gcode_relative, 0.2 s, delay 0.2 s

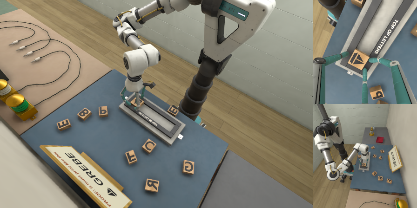R 414 -162 45, 1 0 -100, 99 11 1, 61, tips 0 -65 200, 19 11 200, -20 12 200. Base. Camera 760 207 779, -48 -32 -81, -68 73 11

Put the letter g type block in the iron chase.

G91 G1 X2.1 Y5.4 Z13.2 A0.0 B0.0 C0.5 S59.2
